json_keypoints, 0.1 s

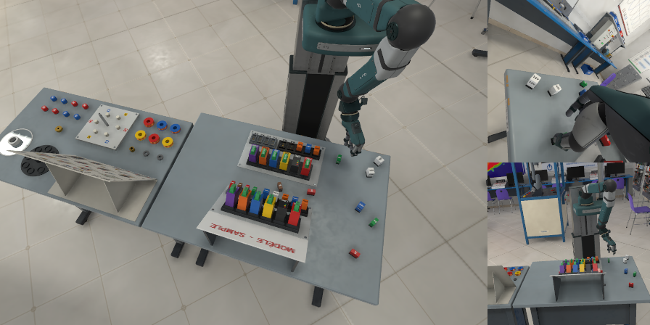R 353 122 76, 2 -5 -100, 91 41 0, 24, tips 15 19 124, 15 74 125, 7 43 74. Base. Camera 1026 -186 1044, -51 -10 -86, -11 99 -5
{"arm": {"points": [351.1, 127.3, 196.3, 333.0, 112.5, 76.6, 373.4, 130.6, 76.4], "thumb": [15.3, 19.2, 124.1], "index": [15.1, 73.5, 125.1], "middle": [6.6, 43.2, 73.9]}, "base": [0.0, 0.0, 0.000]}

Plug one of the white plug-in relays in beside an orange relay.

{"arm": {"points": [356.9, 190.6, 194.1, 340.4, 174.6, 74.3, 377.7, 198.4, 74.1], "thumb": [15.4, 18.5, 124.1], "index": [15.0, 73.7, 125.1], "middle": [6.6, 43.2, 74.1]}}
